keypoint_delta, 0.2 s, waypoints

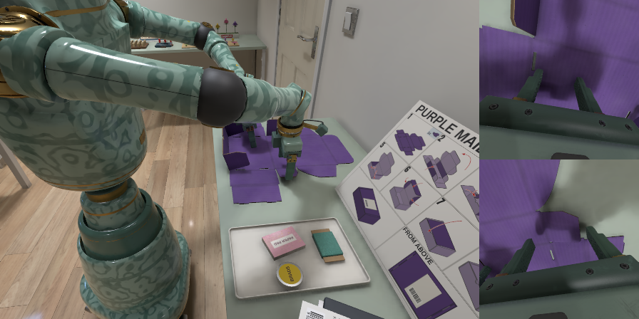R 132 464 630, 1 99 10, 8 10 -99, 90. L 42 489 817, 19 98 1, 5 0 -100, 56. Base. Camera 505, -1 58 82, 100 1 0

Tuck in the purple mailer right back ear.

R502521490498491515498505517 L500511501499501496499501505 B500500500
